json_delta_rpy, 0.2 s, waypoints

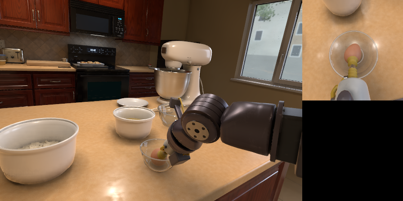R 379 544 40, 51 40 -76, 62 -79 1, 0. Camera -22 507 288, 95 18 -26, 21 -97 8

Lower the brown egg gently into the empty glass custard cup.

{"arm": {"position": {"x": 0.0, "y": 0.0, "z": -0.2}, "rotation": {"roll": -0.1, "pitch": 0.1, "yaw": 0.0}, "grip": 1.00}}
